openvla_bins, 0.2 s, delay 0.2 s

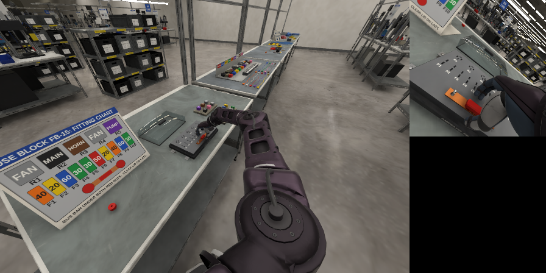R -13 -3 819, -3 77 63, -83 -37 41, 43, tips 12 11 105, 20 67 105, 6 66 105, -9 34 51, -18 34 46. Base. Head -49 41. Camera 588, 0 -75 -66

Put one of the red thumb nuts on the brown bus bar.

124 119 116 128 128 128 135 128 128 128 128 128 128 128 128 128 128 128 129 128 128 128 128 128 128 128 128
